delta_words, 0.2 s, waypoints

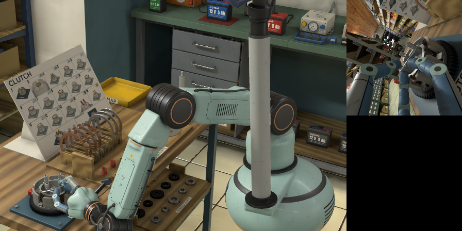R -293 958 1389, -66 5 75, 2 100 -4, 16, tips 0 -15 146, 15 7 147, -15 8 147. Base. Camera 1049, 1 46 89, 100 -3 0

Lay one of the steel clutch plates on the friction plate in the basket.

R right 4 down 1 near 5 open 4t500498501i500506501m501502500 B500500500
